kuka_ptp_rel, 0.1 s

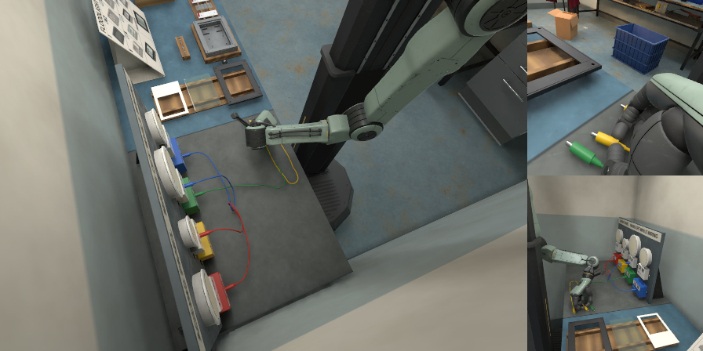R joints 101 1 82 -42 -97 145, -155 -334 -2, -36 -23 -90, -54 84 0, 0, tips 21 42 127, 25 66 131, 8 52 82, -13 48 72. Torso joints 744. Base. Camera 430 -509 946, -35 15 -92, 24 97 7

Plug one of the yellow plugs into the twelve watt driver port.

PTP_REL {A1 -0.03, A2 0.00, A3 0.09, A4 0.00, A5 -0.08, A6 -0.03}
GRIP(0.5)
SET_thumb({thumb_x -0.5, thumb_y -5.5, thumb_z 1.9})
SET_index({index_x -1.4, index_y 7.1, index_z 2.0})
SET_ring({ring_x 0.0, ring_y -0.4, ring_z 2.9})
